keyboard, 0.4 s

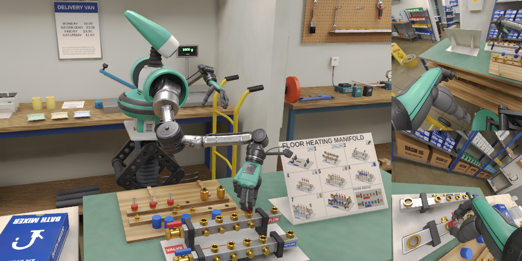R 182 596 1042, 0 100 0, -49 -1 -87, 18, tips 19 29 123, 23 59 124, 6 67 126, -9 42 57, -21 42 51. L 97 461 1846, -26 84 -47, -86 3 52, 96, tips 15 12 123, 21 -106 124, 4 -106 125, -13 -107 122, -28 -104 102. Base. Camera 724, 0 31 95, 100 -1 0

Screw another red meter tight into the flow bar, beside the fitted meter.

R> a19 r42 w14 q10 z25 thumb -2 -9 1 index 1 15 1 middle 0 7 0 ring 0 -1 5 little 0 -2 5
